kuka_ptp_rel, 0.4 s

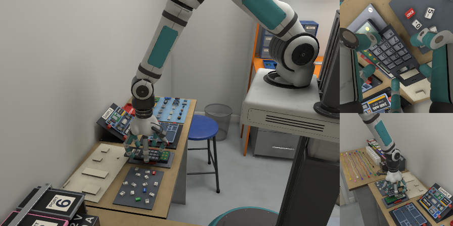R joints -29 42 112 0 26 18, 481 232 57, 0 0 -100, 98 19 0, 89, tips 0 -52 146, 46 -15 146, 32 41 146, -33 41 147, -46 -15 146. Torso joints 749. Base. Camera 86 924 637, 35 -81 -47, -92 -40 0

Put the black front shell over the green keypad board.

PTP_REL {A1 1.89, A2 -1.03, A3 4.42, A4 0.29, A5 -3.71, A6 -3.22}
GRIP(74.2)
